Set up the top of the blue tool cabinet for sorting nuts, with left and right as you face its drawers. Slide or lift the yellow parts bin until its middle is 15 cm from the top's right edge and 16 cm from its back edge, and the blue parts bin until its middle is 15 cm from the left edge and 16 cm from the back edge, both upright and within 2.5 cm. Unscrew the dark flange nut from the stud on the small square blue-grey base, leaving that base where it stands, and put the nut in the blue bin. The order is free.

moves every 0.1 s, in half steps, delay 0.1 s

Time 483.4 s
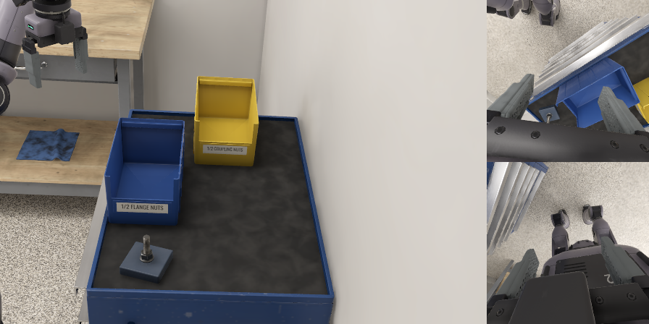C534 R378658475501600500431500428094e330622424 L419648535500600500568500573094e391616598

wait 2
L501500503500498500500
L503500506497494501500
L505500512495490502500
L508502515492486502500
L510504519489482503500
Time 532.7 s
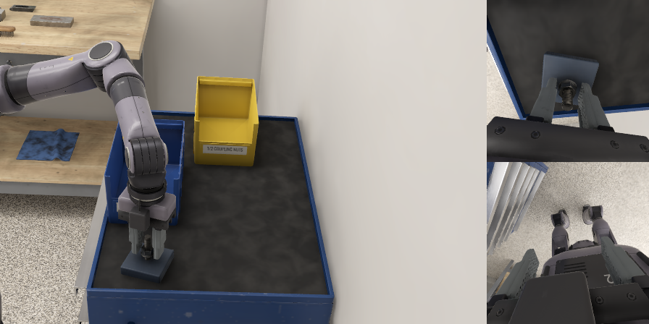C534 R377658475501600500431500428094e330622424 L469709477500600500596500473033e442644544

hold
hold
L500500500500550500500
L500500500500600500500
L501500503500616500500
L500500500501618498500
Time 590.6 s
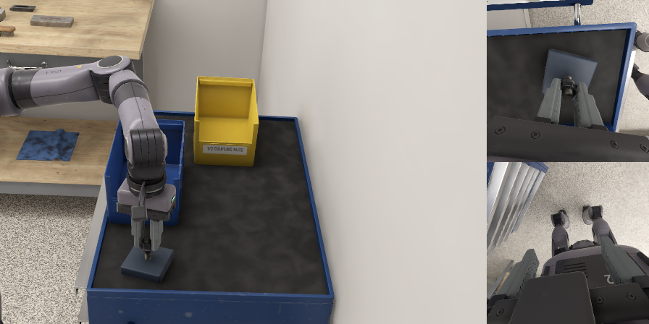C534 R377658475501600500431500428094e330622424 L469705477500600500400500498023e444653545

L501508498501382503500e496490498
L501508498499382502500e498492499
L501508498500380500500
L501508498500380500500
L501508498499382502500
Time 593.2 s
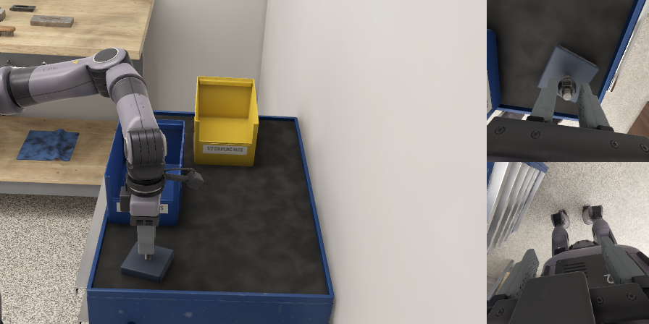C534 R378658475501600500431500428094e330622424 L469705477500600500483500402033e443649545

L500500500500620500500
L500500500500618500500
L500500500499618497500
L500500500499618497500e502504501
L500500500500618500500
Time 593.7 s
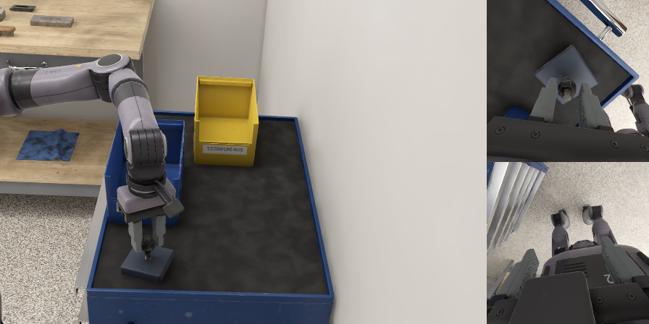C534 R378658475501600500431500428094e330622424 L468705477500600500404500473033e444652545

L500498500500618500500
L500500500500618500500
L500500500501618498500e500502500
L500500500499618497500
L500500500500620500500
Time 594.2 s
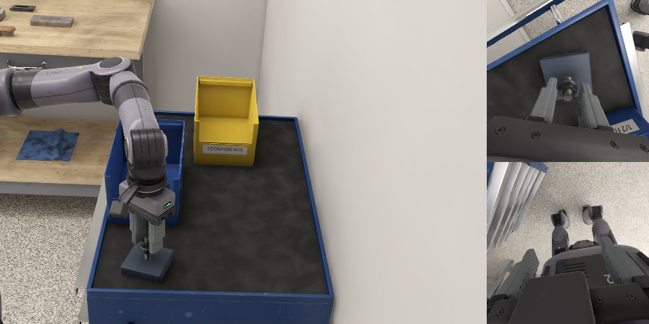C534 R377658475501600500431500428094e330622424 L468704477500600500433500574033e444653545

L499502502500620500500
L500500500500618500500
L500500500501618498500e499502502
L500500500499616497467
L500500500500604500500
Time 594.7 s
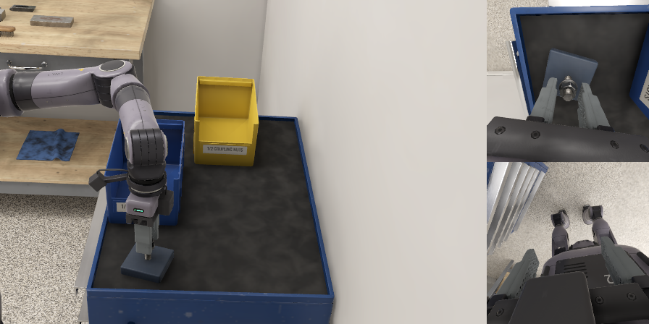C534 R377658475501600500431500428094e330622424 L468705477500600500538500592033e445655545

L500500500500576500500
L501500498500500500500
L500500500500424500500
L500502500500388500500e498488499
L500506500500382500500
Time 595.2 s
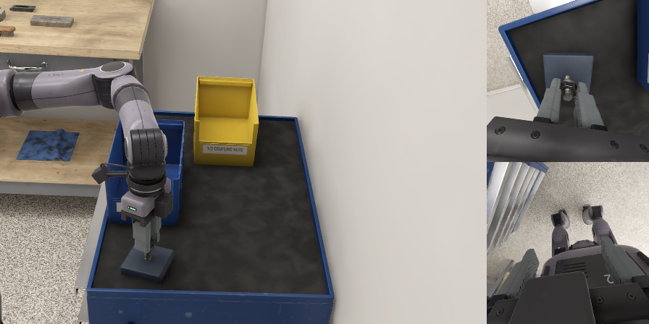C534 R378658475501600500431500428094e330622424 L468705477500600500521500598023e445655545

L500506500499380502500
L500506500499382502500
L500506500501382503500
L500506500501382503500
L500506500499382502500e498492504
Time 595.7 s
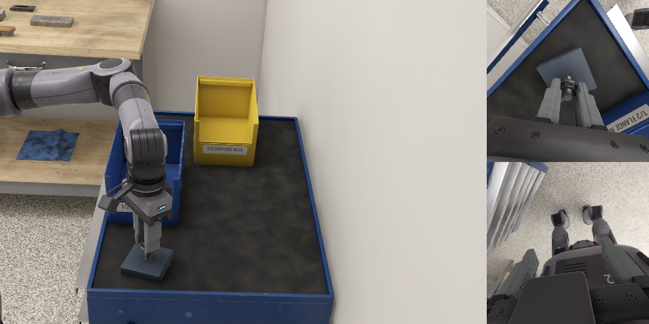C534 R377658475501600500431500428094e330622424 L468705477500600500421500561023e444654545

L500506500499382502500
L500508500499380502500
L500508500502380501500
L500508500501382503500
L498508499501380503500e496488498
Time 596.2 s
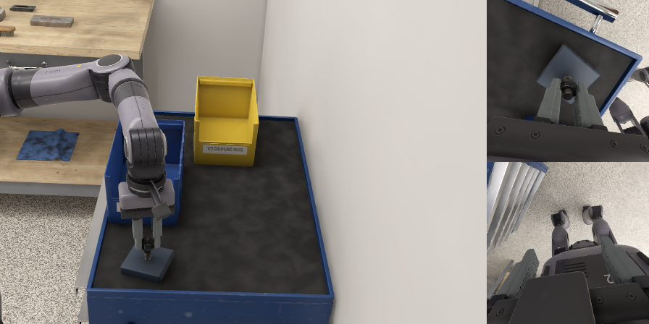C534 R377658475501600500431500428094e330622424 L468704477500600500410500456023e444652545

L500508500501382503500
L500508500501382503500
L500508500499380502500
L500508500499382502500
L500508500501382503500
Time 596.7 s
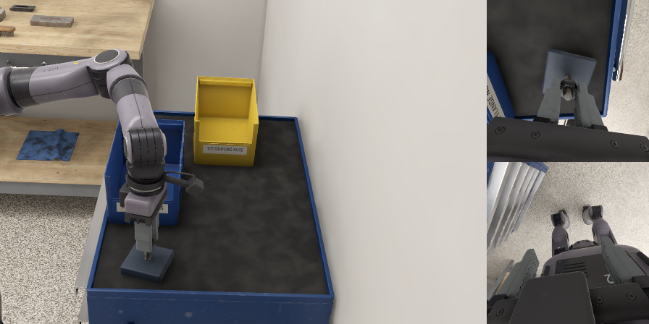C534 R377658475501600500431500428094e330622424 L468704477501600499501499400023e443649545

L500508500501380503500
L500506500501380503500e496486495
L500504500501384503510
L500502500502398501500
L500502500500416500500
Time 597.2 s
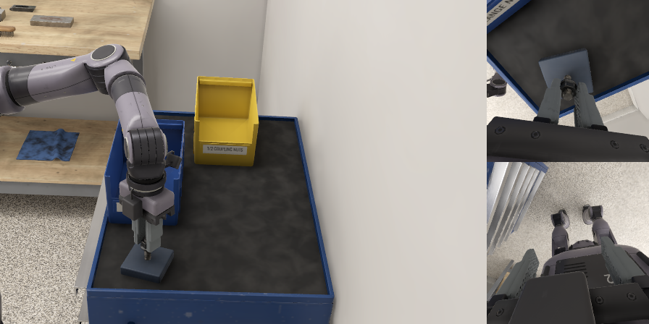C534 R377658475501600500431500428094e330622424 L469704477500600500588500453023e442646544

L498502499500450500500
hold
L500500500
L500500500500500500500
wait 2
L502500501500550500500
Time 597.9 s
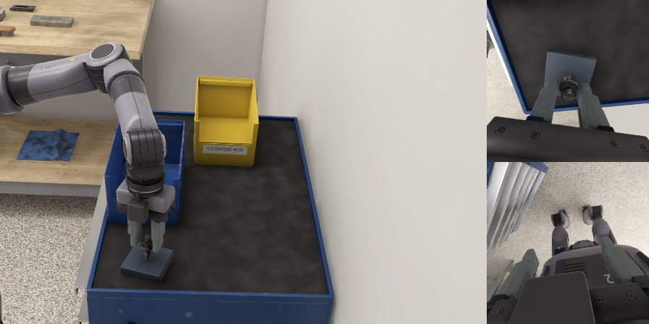C534 R378658475501600500431500428094e330622424 L468705477501600500596500473033e442646544

L502500501500600500500
L502500501500616500500
L500500500500616500500
L500500500500618500500e501504498
L500498500500618500500
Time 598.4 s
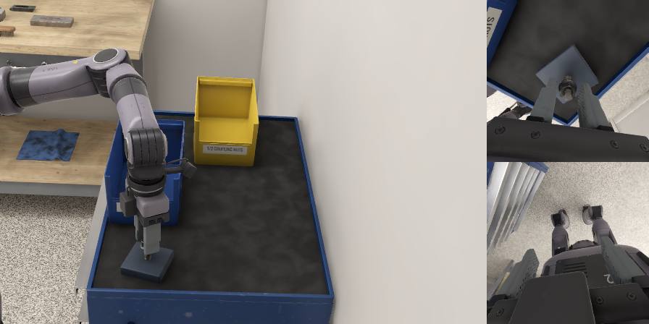C534 R378658475501600500431500428094e330623424 L469705477500600500527500404033e443648545

L500498500501620498500
L500500500501620498500
L500500500500618500500
L500500500500616500500
L500500500498618499500e502500501
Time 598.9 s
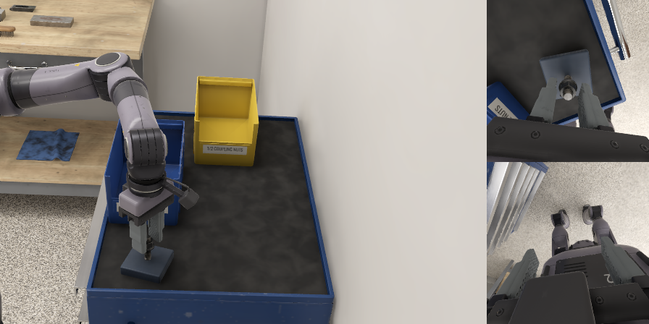C534 R378658475501600500431500428094e330623424 L469704477500600501425501434033e444651545

L500500500498620499500
L500498500500618500500
L500500500501618498500
L501500498501618498500
L502500501500618500500
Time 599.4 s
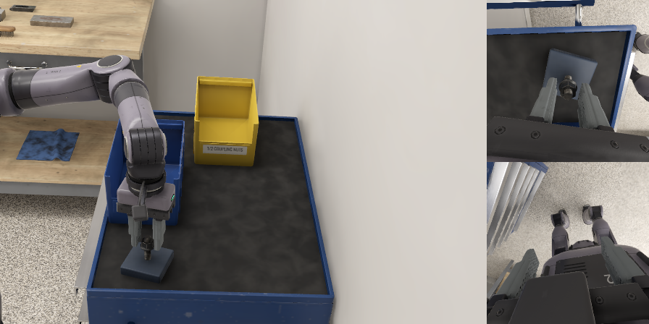C534 R378658475501600500431500428094e330622424 L469704477501600501408501539033e444653545

L500500500500618500500
L500500500500618500500e500502500
L500500500500618500500
L500500500498620499500
L500502500499618497500
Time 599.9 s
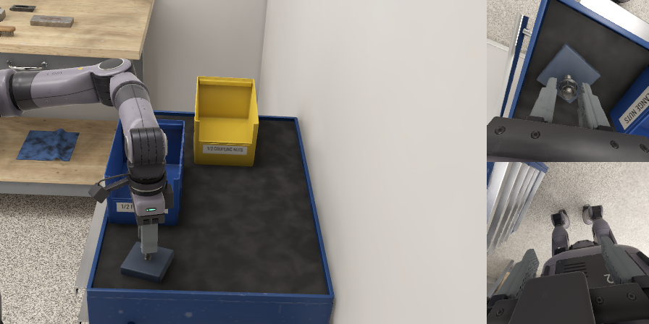C534 R377658475501600500431500428094e330623424 L469704477500600499495501600033e445655545

L500502500501616498467
L500500500501602498500e500500500
L500498500500574500500
L500498500500500500500
L500500500500422500500
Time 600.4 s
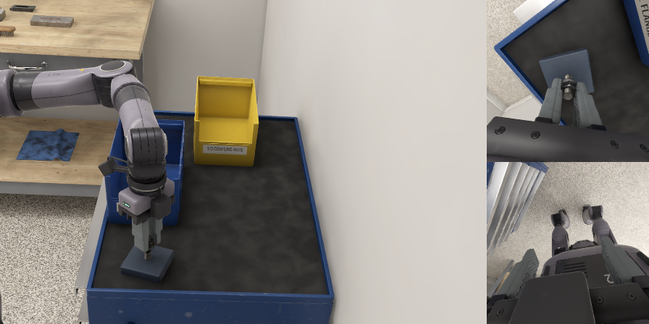C534 R377658475501600500431500428094e330622424 L469704477500600500558500581020e445655545

L500502500500388500500
L500506500499382502500
L500506500501382503500e498492499
L500506500501382503500
L500506500499382502500
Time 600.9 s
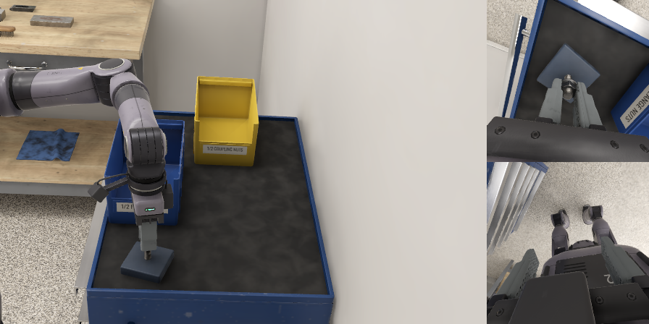C534 R377658475501600500431500428094e330622424 L469704477501600500455500589020e445654545

L501506498499382502500
L501506498499382502500
L501508498499380502500e497492501
L501508498499380502500e496486498
L501508498499380502500e498492499
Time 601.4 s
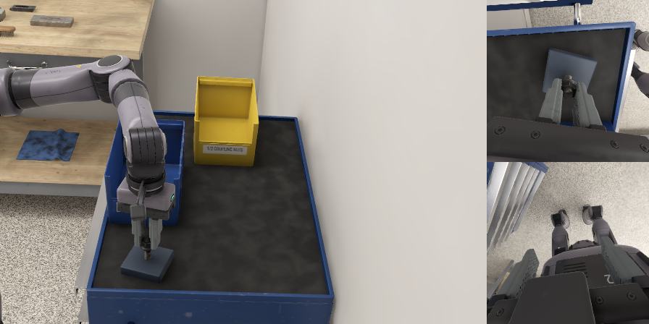C534 R377658475501600500431500428094e330623424 L468704477501600500400501498020e444651545

L501508498499382502500
L501508498499382502500
L501508498499382502500
L501508498499382502500
L501508498499380502500
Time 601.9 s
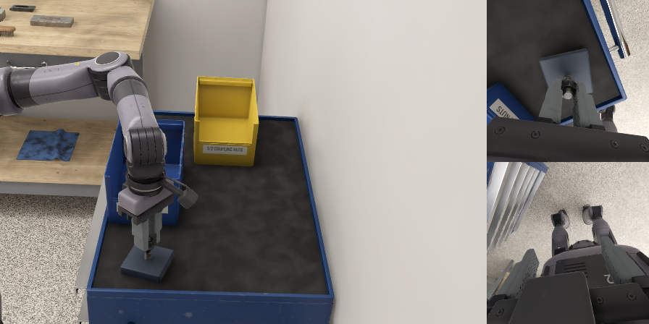C534 R377658475501600500431500428094e330622424 L468704477500600500458500409020e444650545

L501508498499380502500e496488498
L501508498499382502500
L501508498499382502500
L503506499499382502500
L502504501499384502513
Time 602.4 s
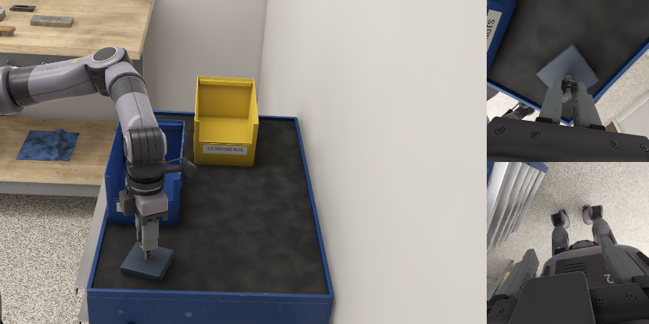C534 R377658475501600500431500428094e330623424 L468704477500600500563500422020e443647545

L500504500499396502500
L500504500499416502500
L500504500499450502500
hold
hold
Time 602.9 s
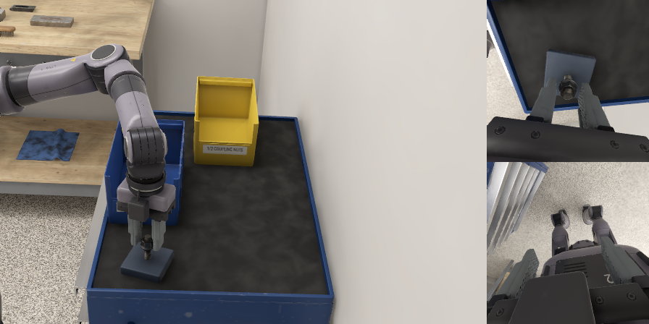C534 R378658475501600500431500428094e330623424 L469704477500600500597500474033e442646545

hold
hold
hold
L500500500500550500500e500500500
L502498501500600500500
L500498500501616498500
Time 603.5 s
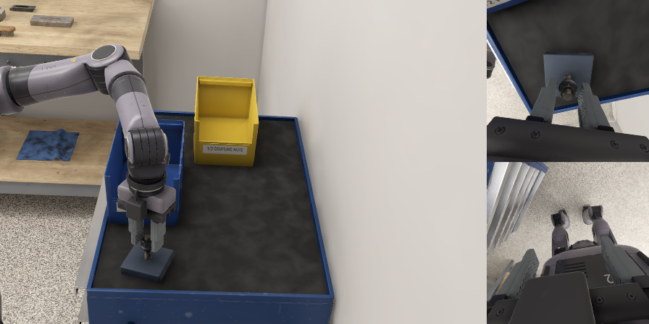C534 R377658475501600500431500428094e330622424 L469704477499600500580500441033e443647545

L500500500499616497500
L500500500500618500500
L500500500500620500500e501504498
L501500498499618497500
L500498500499620497500
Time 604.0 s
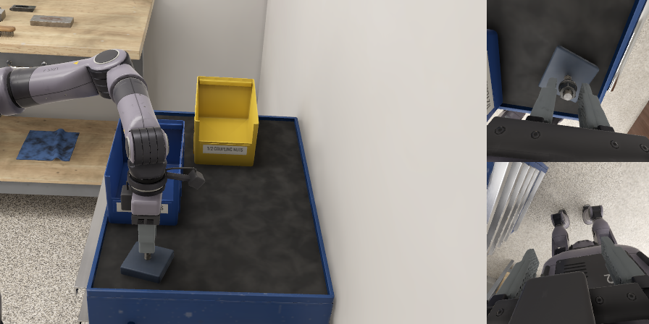C534 R378658475501600500431500428094e330623424 L469704477500600500482500402033e443649545

L500498500501618498500
L500500500500618500500
L500500500500620500500
L500500500501618498500e500500500
L500500500501618498500
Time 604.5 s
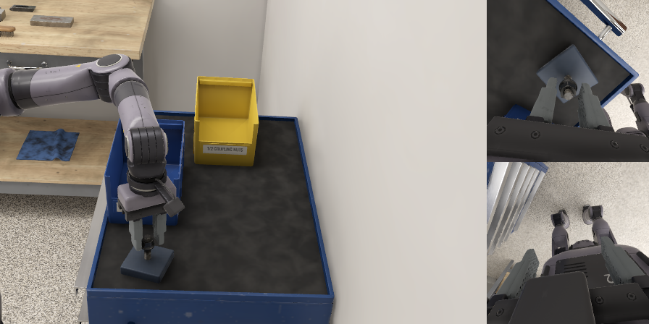C534 R378658475501600500431500428094e330622424 L469704477500600501404500473033e444651545

L500498500498618499500
L500500500500618500500
L500500500500620500500
L500500500500618500500
L502500501499618497500e501502503
